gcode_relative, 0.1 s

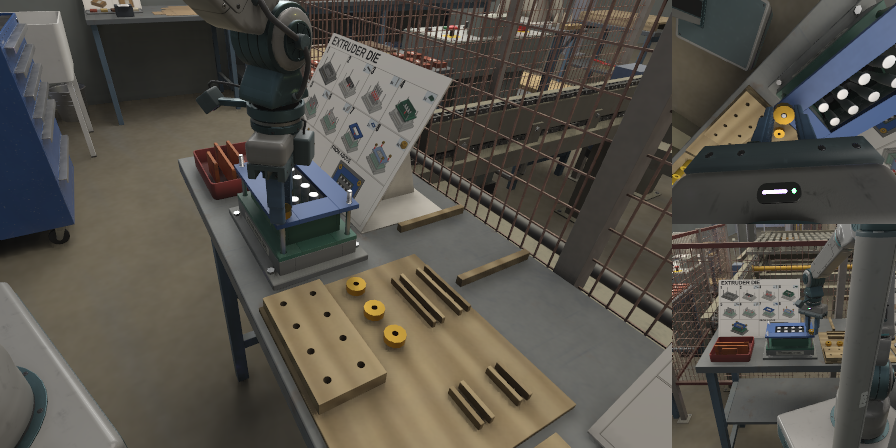R 463 -46 120, 0 0 -100, 85 52 0, 28. Base. Camera 143 -404 427, 64 51 -57, 64 -76 3

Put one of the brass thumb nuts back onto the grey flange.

G91 G1 X0.0 Y0.0 Z0.0 A0.0 B0.0 C-12.3 S18.5
